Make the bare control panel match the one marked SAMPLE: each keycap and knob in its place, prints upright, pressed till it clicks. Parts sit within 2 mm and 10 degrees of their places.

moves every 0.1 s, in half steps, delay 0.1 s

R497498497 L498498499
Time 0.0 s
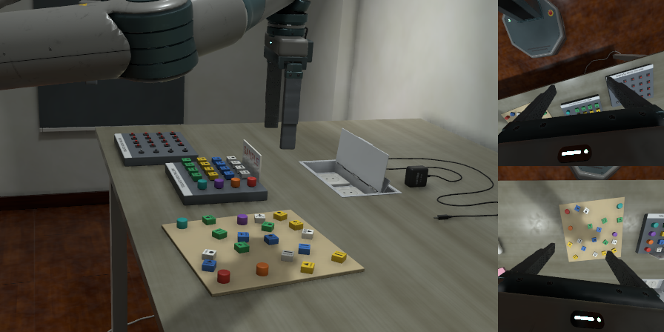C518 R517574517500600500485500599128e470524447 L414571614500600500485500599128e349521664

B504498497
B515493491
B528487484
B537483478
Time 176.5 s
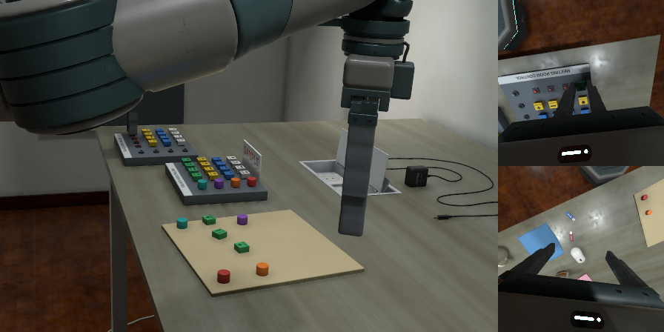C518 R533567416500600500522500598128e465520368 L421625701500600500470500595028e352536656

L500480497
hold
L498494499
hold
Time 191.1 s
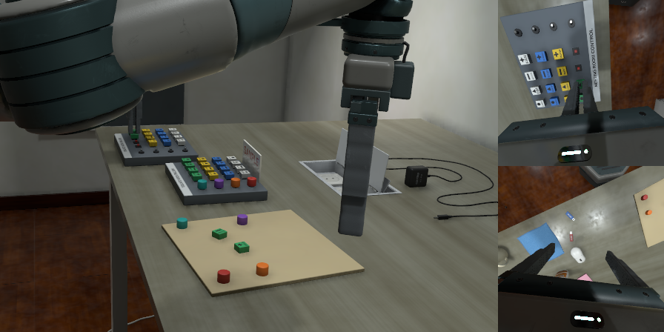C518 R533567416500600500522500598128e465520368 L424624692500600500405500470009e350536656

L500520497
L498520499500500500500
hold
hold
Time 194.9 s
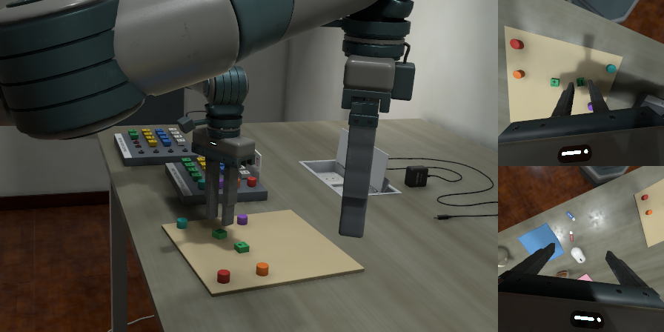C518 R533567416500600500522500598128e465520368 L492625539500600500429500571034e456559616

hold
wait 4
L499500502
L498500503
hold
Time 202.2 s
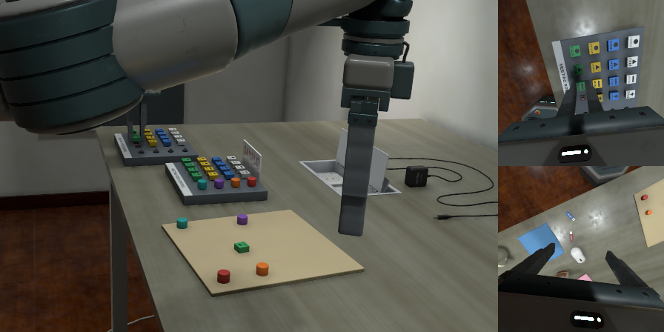C518 R533567416500600500522500598128e465520368 L428626682500600500596500530031e350536656

hold
hold
L498494499e502508501
L498482499
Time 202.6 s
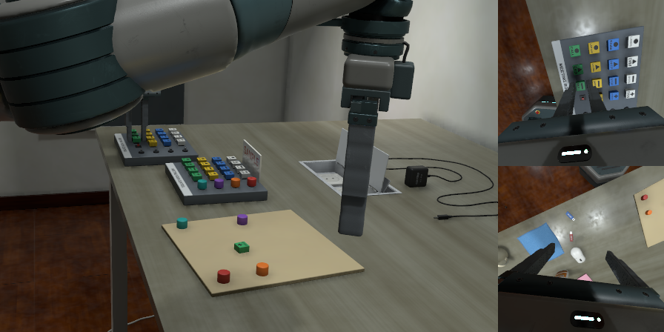C518 R533567416500600500522500598128e465520368 L428626682500600500596500530029e350537656

L498470499
L498470499
hold
hold
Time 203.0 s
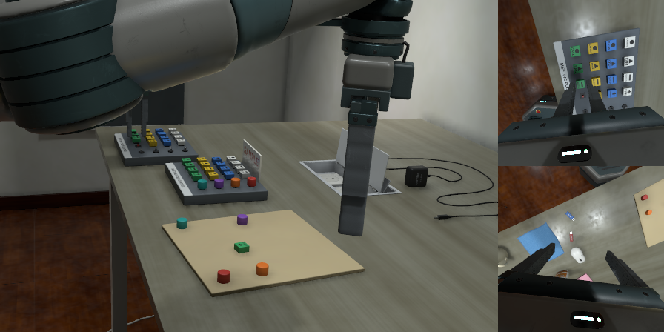C518 R533567416500600500522500598128e465520368 L428622682500600500596500530029e349537655

hold
L498496499500500500481
hold
hold
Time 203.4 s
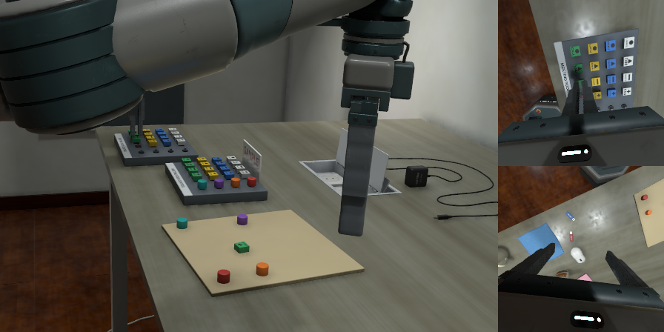C518 R533567416500600500522500598128e465520368 L428622682500600500596500530009e349537655

hold
L498500499
L498504499
L497512498
L497516498
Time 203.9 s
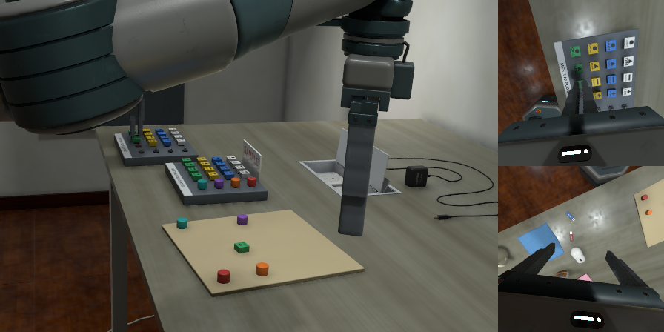C518 R533567416500600500522500598128e465520368 L428623682500600500596500530009e349537655

L498518499
L498516499
L498520499
hold
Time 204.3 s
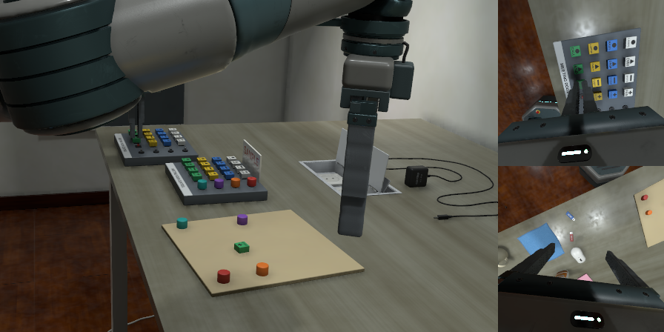C518 R533567416500600500522500598128e465520368 L427624682500600500595500530009e349537656

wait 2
L500500497
L502482491
L513468465
L528456436500498500525
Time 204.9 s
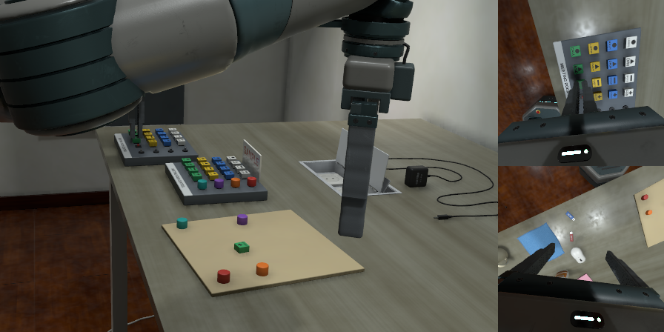C518 R533567417500600500522500598128e465520369 L428624682500600500596500530009e349537656

L541456404501496498500
L554464380500496500500
L564474363500496500500
L571480351500494500500
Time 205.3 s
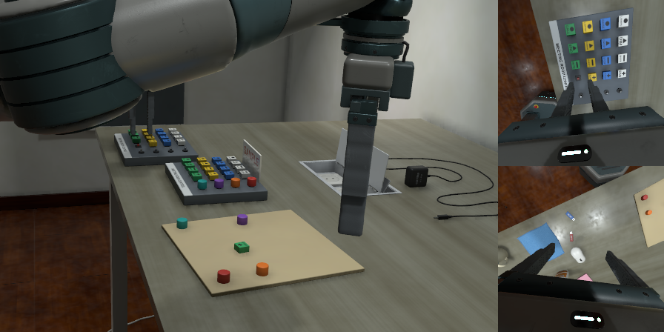C518 R533567416500600500522500598128e465520368 L435617666500600501595500531034e353537656

L571484343
L570484341498494499500
L572488339497494500500
L571490341497494500500
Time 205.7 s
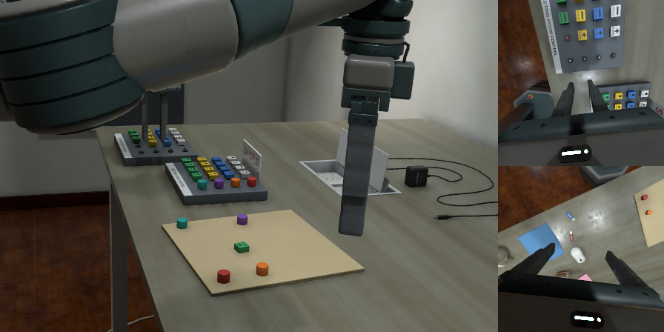C518 R533567416500600500522500598128e465520368 L448615640500600501594499535034e367540658

L573492340e640526496
L573494340498496499500e648522488
L573494340500494500500
L573496340500494500500
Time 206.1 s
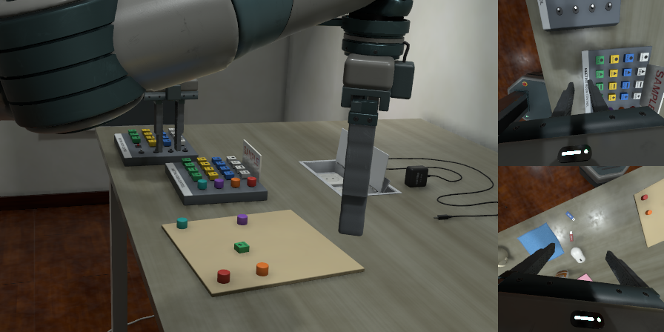C518 R533567416500600500522500598128e465520368 L460614614500600501593500537034e391544656

L571498341500494500500
L571500341498494499500
L571502341
L572504339498496499500e660520415
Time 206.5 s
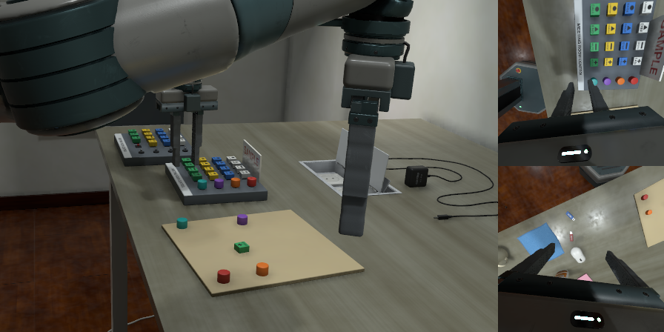C518 R533567416500600500522500598128e465520368 L473614587500600501591500541034e419548647

L572506339498496499500e654516403
L572506339498494499500e648514391
L572510342498494499500e638518381
L571512344498494499500e627516375
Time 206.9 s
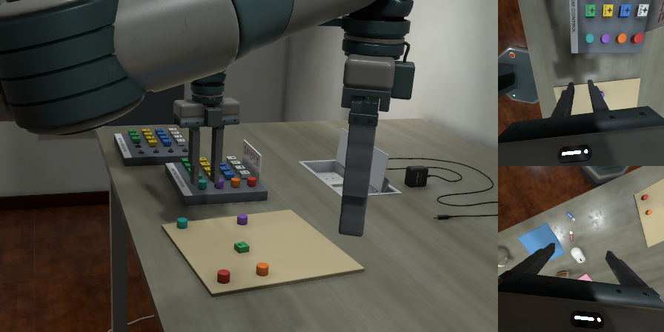C518 R533567416500600500522500598128e465520368 L485615560500600501590500543034e444550630

L569516350498494499500
L565518359
L554526376498496499500
L545532399500496497500
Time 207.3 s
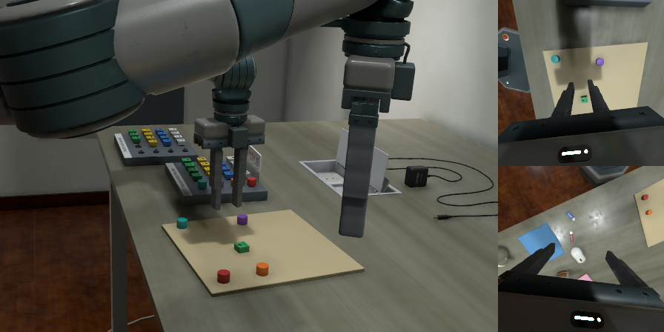C518 R533567416500600500522500598128e465520368 L497618535499600500589500546034e462553609

L529536434
L515536466500498497500
L506528489
L501518498
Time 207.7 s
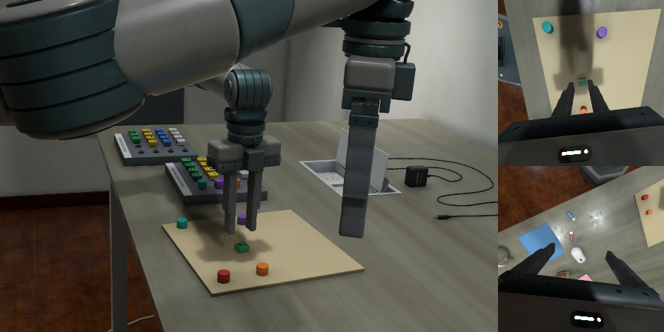C518 R533567416500600500522500598128e465520368 L502624524500600501588500548034e466557600

L499508502
hold
hold
hold
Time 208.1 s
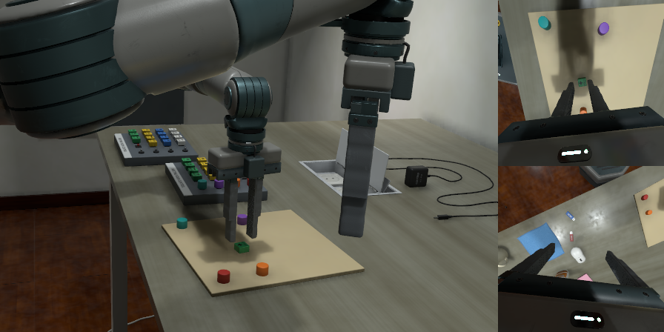C518 R533567416500600500522500598128e465520368 L502626524500600500588499548034e466558601

hold
hold
L498498503
L498500506
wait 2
L497498500
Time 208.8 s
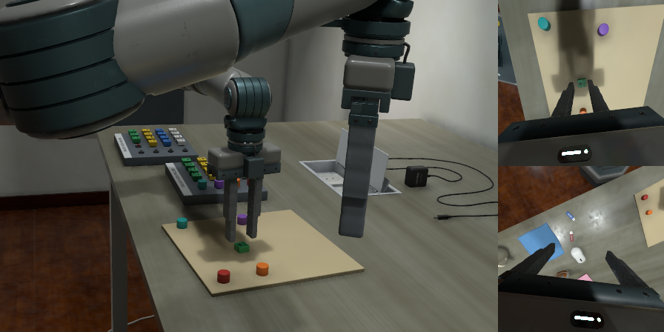C518 R533567416500600500522500598128e465520368 L502626525500600500588499548034e466558601

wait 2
L502510501500496500500
L504522501
L504530501500496500500
L502530501
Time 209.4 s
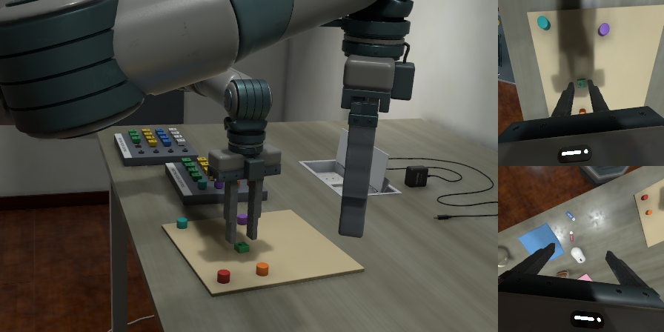C518 R533567416500600500522500598128e465520368 L503628525500600501587500549034e466559601

L499520502
L497512500
hold
L499500502500500500466
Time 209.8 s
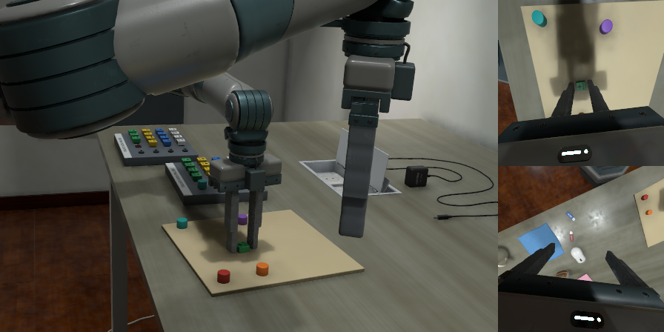C518 R533567416500600500522500598128e465520368 L503632525500600501587500550034e465561600

hold
hold
hold
L497496500
L497484500
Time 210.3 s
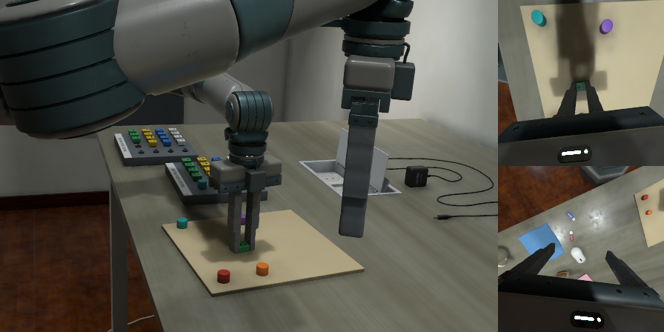C518 R533567416500600500522500598128e465520368 L503632525500600501587500549022e465561600

L496466505500498500500
L488446523500486500500
L477434545500470500500e482466541
L460434577500450500500e461464573
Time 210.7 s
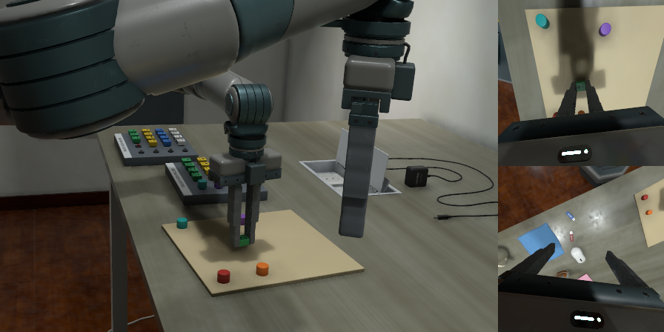C518 R533567416500600500522500598128e465520368 L502626526500600501585499553022e464557604

L447440605499434502500e440466598
L436450627499424502500
L429458639499422502500
L426468644499420502500
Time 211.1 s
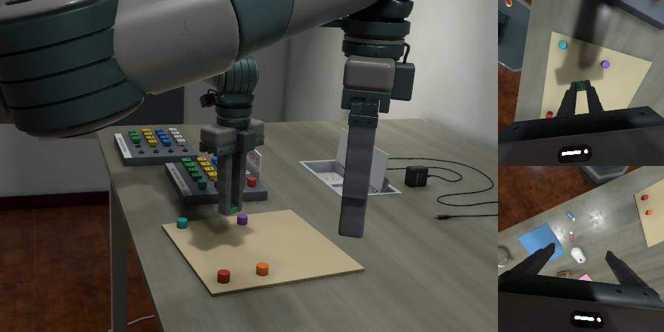C518 R533567416500600500522500598128e465520368 L494617544501600500559500581022e452552622

L425474649502420501500
L424478650502420501500
L424482650502420501500
L424486650500420503500e357480589
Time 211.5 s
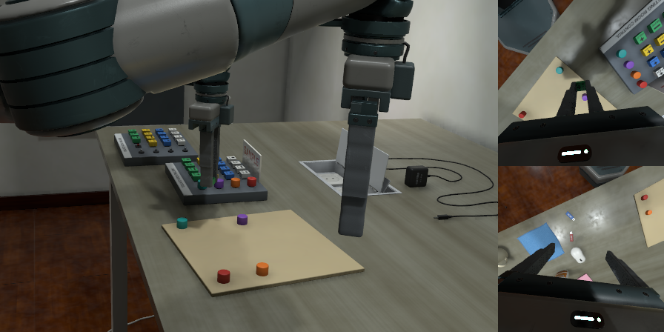C518 R533567416500600500522500598128e465520368 L482612568501600500517500599022e430550641

L425488649499420502500e349476580
L425490649500420500500e350476565
L425490649502420501500e346476557
L425492649502420501500
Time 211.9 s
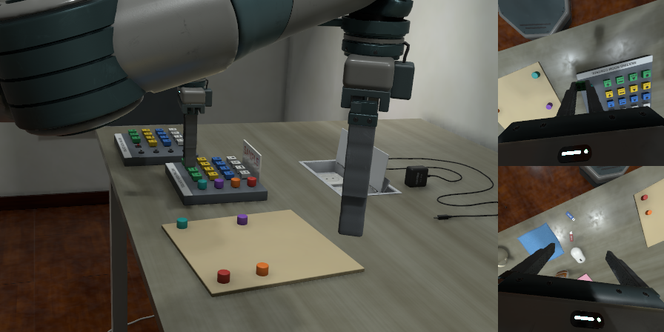C518 R533567416500600500522500598128e465520368 L469611594501600500470500595022e404546653

L425496649502420501500
L423498647500420500500
L422500649500420500500
L425500649500422500500
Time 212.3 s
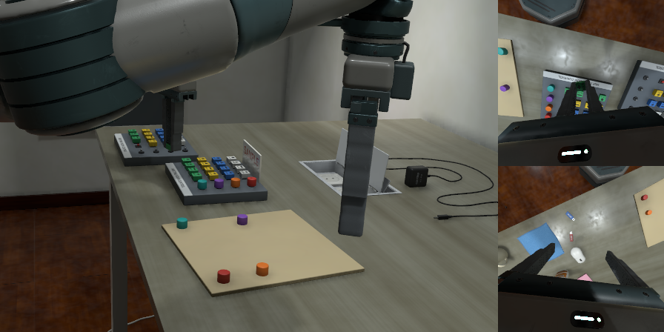C518 R533567416500600500522500598128e465520368 L457610619500600500430500572022e378542658

L425502649502422501500
L425506649503422500500
L426508647503420500500
L427512642503420500500e423486490
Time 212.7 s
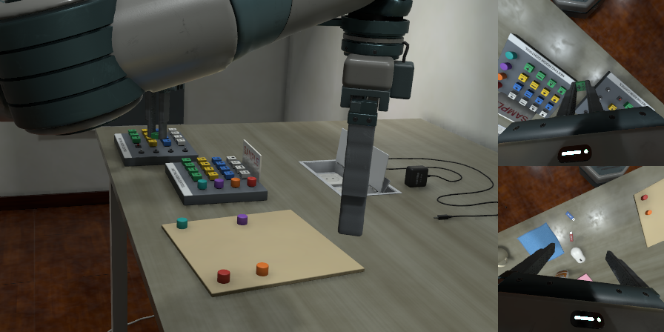C518 R533567416500600500522500598128e465520368 L445611644500600499406500533022e359537657

L429514636502422501500e436492490
L438520621503428500500
L448526601503438500500
L464532568503452500500
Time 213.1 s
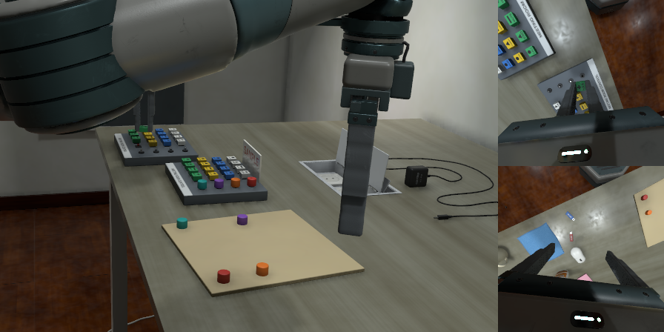C518 R533567416500600500522500598128e465520368 L434615666500600499401500489022e349536656

L481532536502468501500
L490526513502482501500
L496516502
hold
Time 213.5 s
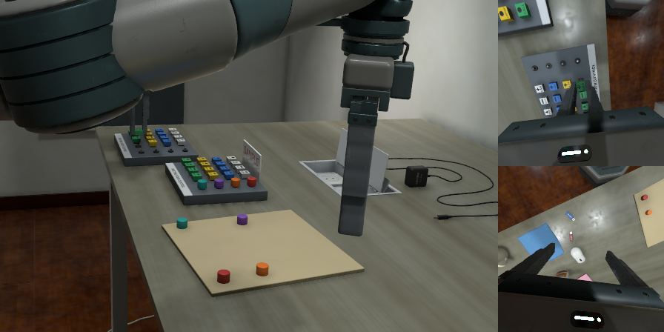C518 R533567416500600500522500598128e465520368 L430620673499600500404499471022e349536655

hold
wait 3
L498498496
L499496494
hold
